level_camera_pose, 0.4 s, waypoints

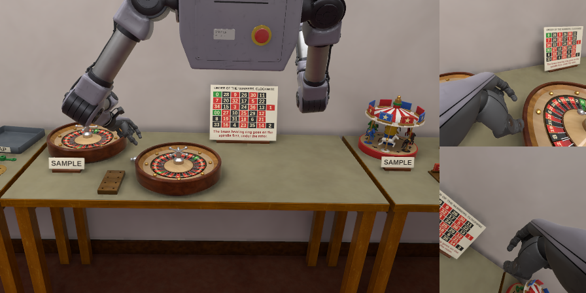R 368 325 1548, 13 98 15, 1 -16 99, 10, tips 15 29 124, 22 64 126, 5 44 74, -11 40 66, -27 38 59. L -319 645 1404, 55 83 1, 0 1 -100, 23, tips 15 -20 124, 23 -73 126, 5 -43 74, -11 -40 66, -27 -38 59. Base. Camera 764, 1 43 90, 100 -3 0
R592581637513598515501484599010t500500500i500500500m500500500r500500500l500500500 L420661601555583501500501400023t500500500i500500500m500500500r500500500l500500500 B500500500

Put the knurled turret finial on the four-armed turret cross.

L411668605564577510525492404023t499500500
